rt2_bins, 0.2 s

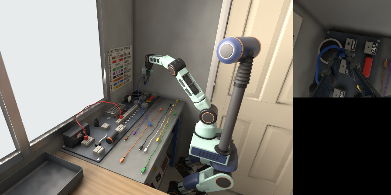R 630 -362 180, 30 -38 -88, -88 -46 -10, 16. Base. Camera 47 1017 678, 35 -85 -40, -92 -39 3

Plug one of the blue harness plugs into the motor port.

0 137 122 108 111 128 84 255 128 128 128
